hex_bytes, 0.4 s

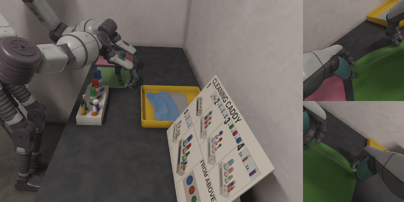R -111 589 1093, 0 100 1, 100 0 4, 21, tips 21 45 155, 29 82 155, 6 91 155. L -107 589 1290, 0 100 0, -100 0 -5, 12, tips 21 -43 155, 30 -90 155, 6 -61 155. Base. Camera 611, 3 54 84, 100 -6 0

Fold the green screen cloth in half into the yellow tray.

800800800800800800F667FF833802800800800800800800800800800800800800FF181875E7C18008737E77FF8447DD800800800
